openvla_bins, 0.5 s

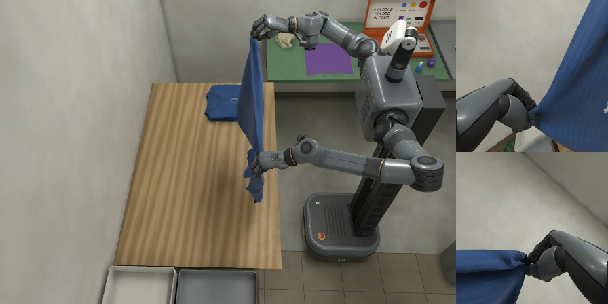R 106 -454 1506, -74 38 55, -67 -44 -60, 0, tips 15 39 124, 24 53 125, 6 50 125, -13 48 121. L 116 66 1412, -32 54 78, 95 20 25, 2, tips 15 -35 124, 24 -54 125, 6 -55 126, -13 -47 121. Base. Camera 1758, -5 -58 -81

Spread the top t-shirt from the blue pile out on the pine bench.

128 128 128 128 128 128 1 128 128 128 128 128 128 128 128 128 128 128 128 128 128 128 128 128 128 0 128 128 128 128 128 128 128 128 128 128 128 128 128 128 128
